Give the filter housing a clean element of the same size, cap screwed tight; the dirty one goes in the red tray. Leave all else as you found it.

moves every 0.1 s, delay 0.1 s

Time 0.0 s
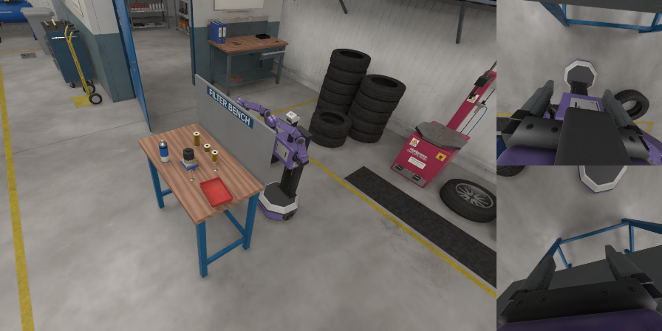C541 R504825788500600500551500414094e571809819 L573814704499600500448500586094e643806711

hold
R500498500 L500498500
R500494500e500494500 L500494500e500494500
R500488500e500488500 L500488500e500488500
R500481500e500480501 L500481500e501480499
R501474500e500475500 L501474500e500475500
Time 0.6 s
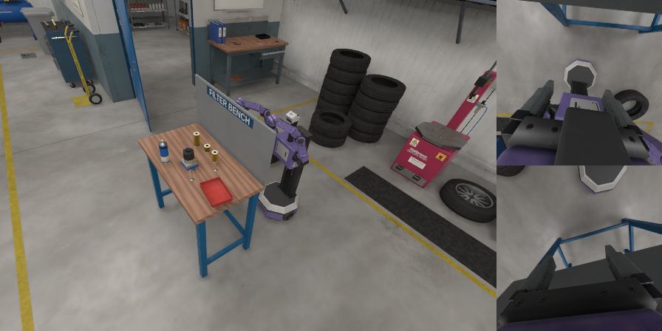C541 R504823788500600500552500414094e571806819 L573812704499600500448500586094e643803711

R501468500e499473497 L501468500e500472502
R500464500e498471494 L500464500e500470504
R500464500e498471495 L500464500e500470503
R500467500e499470498 L500466500e500470501
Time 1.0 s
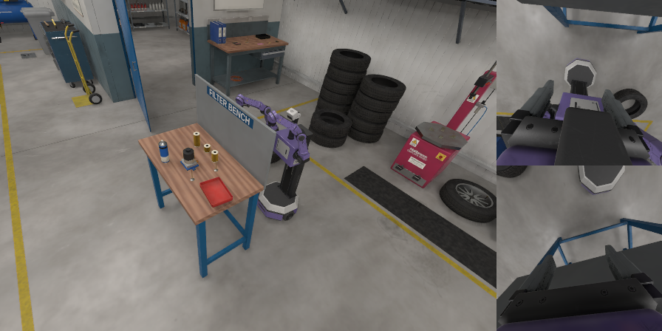C541 R504814788500600500552500414094e571800818 L573804704498600500448499586094e643796711

R500468500e500470499 L500467500e500470500
R500470500e500470500 L500468500e500470500
R500470500e500470500 L499468500e500470500
R500469500e500470500 L499467500e500470500
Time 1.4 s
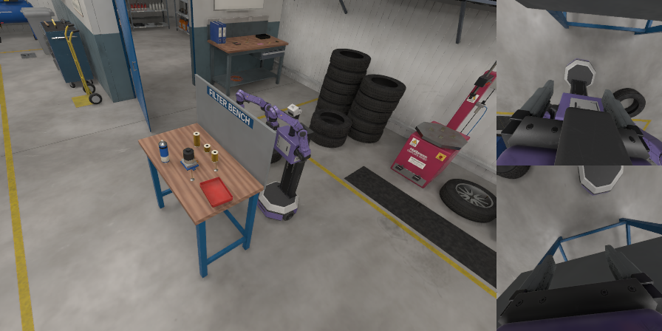C541 R504802788500600500551500414094e571787818 L573792704498600500448499586094e643784712

R500469500e500470500 L499468500e500470500
R500468500e500470499 L500467500e500470500
R500470500e500470501 L500469500e500470500
R500469500e500470500 L500468500e500470500
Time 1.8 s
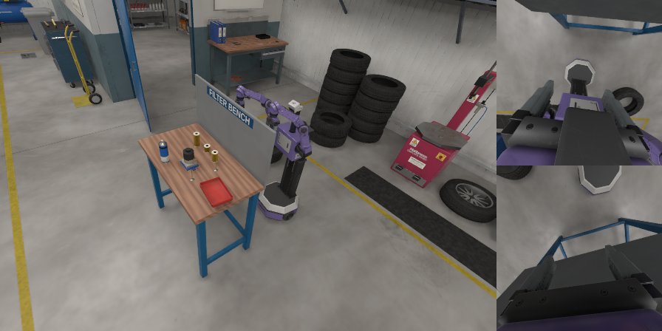C541 R504793788500600500552500414094e571777818 L573782704498600500448499586094e643774712

R500470500e500470501 L500469500e500470499
R500469500e500470500 L500468500e500470500
R500470500e500470501 L500469500e500470499
R501472500e501469503 L500471500e500470498
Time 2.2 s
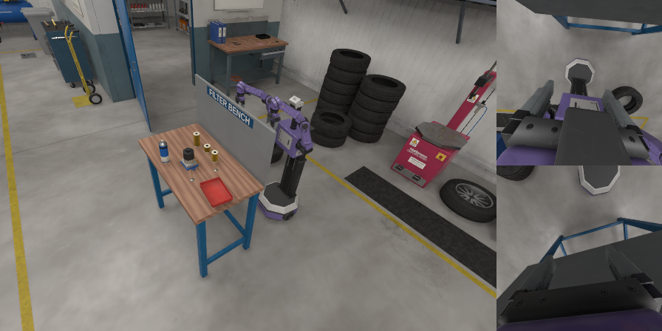C541 R504783788500600500551500414094e571767818 L573772704498600500448499586094e643764712

R501477500e502471505 L500476500e500472497
R501483500e502478504 L500483500e500479497
R500491500
hold
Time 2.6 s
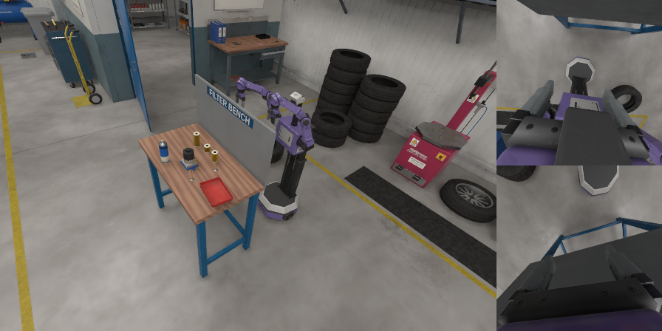C541 R504776788500600500551500414094e571759819 L573765704499600500448500586094e643756711

hold
hold
L500499500
hold
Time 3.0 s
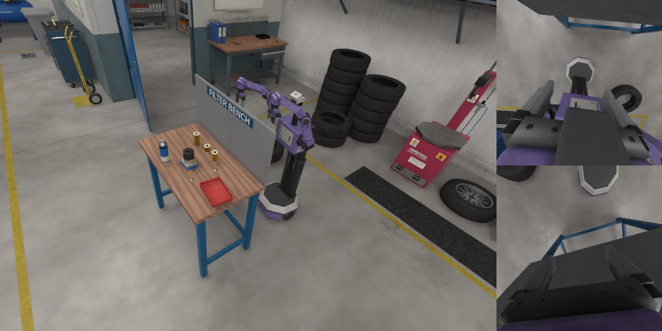C541 R504775787500600500552500414094e571759819 L573764704499600500448500586094e643756711

hold
B500500501
B498500506
B497500513
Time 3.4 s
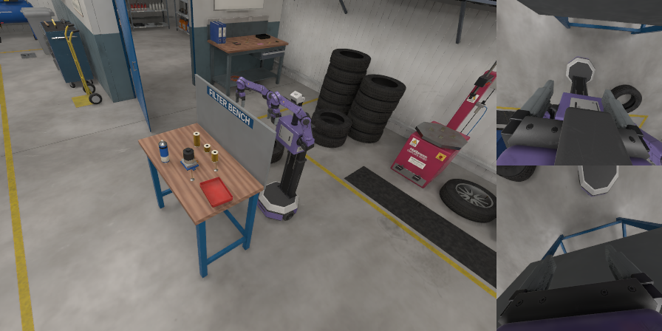C541 R504775787500600500552500414094e571759819 L573764704499600500448500586094e643756711

B495500521
L503499499 B493500527
R501499498 B491500534
B489500541
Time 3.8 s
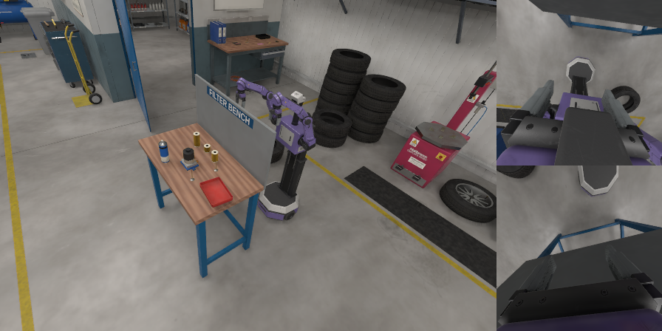C541 R505775780500600500557500418094e571759815 L579764701499600500443500582094e650756712

B488499547
B486499553
L501500499 B485499558
B483499563
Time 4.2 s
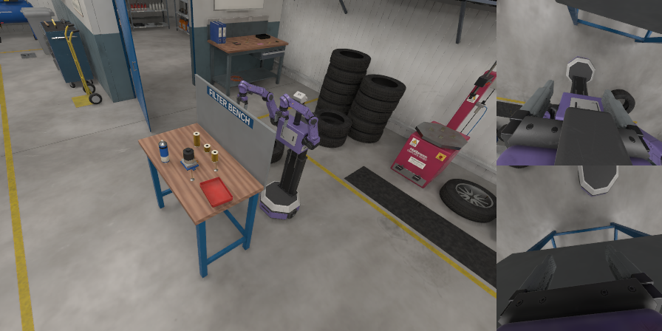C541 R510775763500600500567500426094e570759806 L594764695499600500433500574094e664756716

B482499569
R501499500 B481499574
B480498578
R501500499 B478498581
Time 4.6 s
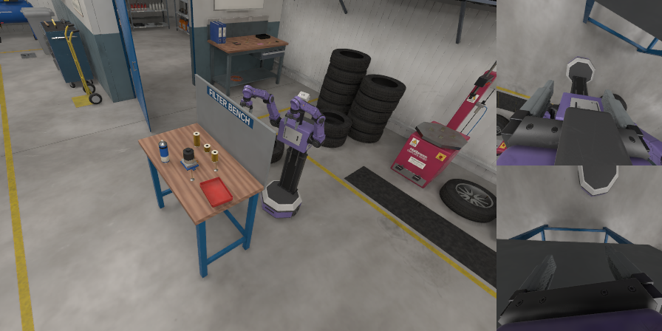C541 R522775741500600500580500440094e572759794 L617764690499600500420500560094e682756724

B477498584
B477498586
L501499502 B477498589
B477498591
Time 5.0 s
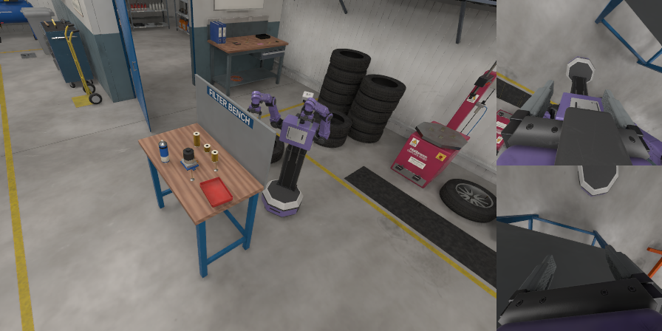C541 R538775720500600500591500458094e576759784 L642764690499600499409499542094e696756735

B476498592
B476498593
B475498593
B476498592
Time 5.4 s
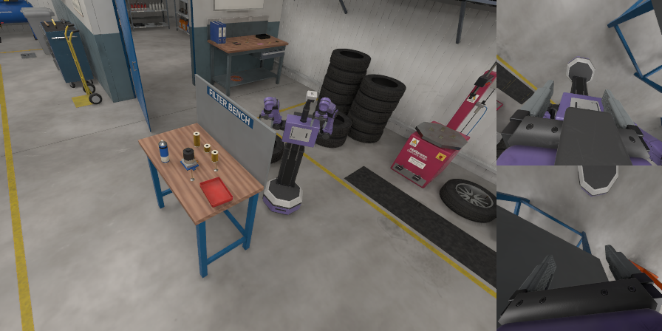C541 R564775699500600500598500482094e584759771 L672764696499600499402499518094e713756754

R500499501 B476498591
B477498590
B477498588
B478498585
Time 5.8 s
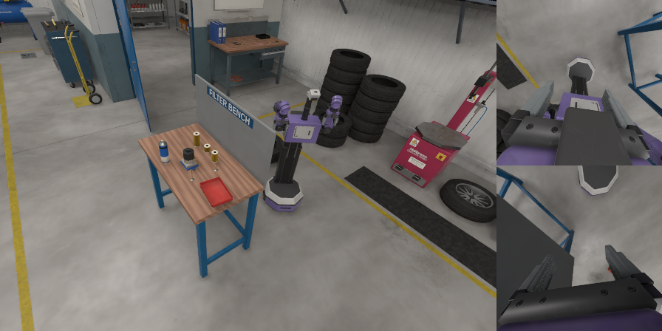C541 R594775686500600500600500508094e595759760 L699764711499600499400499492094e725756776

B479498581
B480498577
B480498573
B481498569
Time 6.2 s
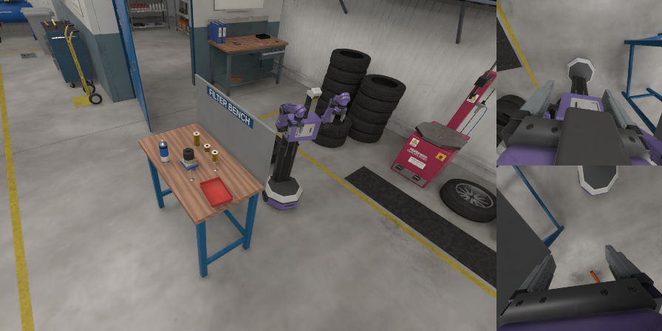C541 R626775681500600500595500533094e611759752 L722764731500600499405499467094e730756804

R498500500 B483498564
L499500500 B485498558
B487499552
B488499546
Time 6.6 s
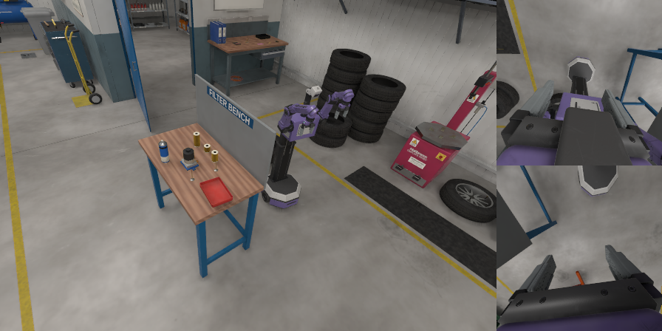C541 R649775682500600500587500549094e620759750 L734764749500600499413499451094e729756820

R499500500 B489499541
R499500500 L499500499 B491499535
B493499528
R499500500 B495499521
